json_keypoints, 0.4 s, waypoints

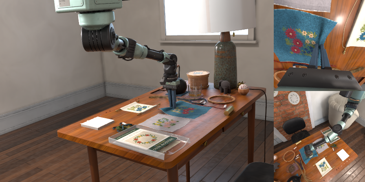R 623 89 754, 5 0 -100, 1 100 0, 7. Camera -685 -755 1254, 75 61 -25, 62 -78 -8
{"arm": {"points": [617.1, 88.9, 873.6, 623.2, 75.5, 753.8, 623.4, 102.4, 753.8]}}

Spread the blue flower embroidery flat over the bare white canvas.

{"arm": {"points": [616.1, 82.0, 873.1, 622.5, 69.9, 753.2, 622.8, 95.2, 753.3]}}
